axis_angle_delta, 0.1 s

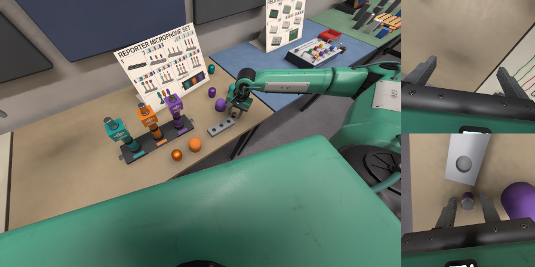R 484 -319 16, 0 -1 -100, 75 67 -1, 43. L 448 459 297, -1 0 -100, -60 80 1, 110. Base. Camera 118 -20 569, 48 -15 -86, -30 -95 0

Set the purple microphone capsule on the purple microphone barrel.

right position: 0.0 0.1 -0.1; gripper: 1.2
left position: 0.0 0.0 0.0
base: 0.0 0.0 0.0
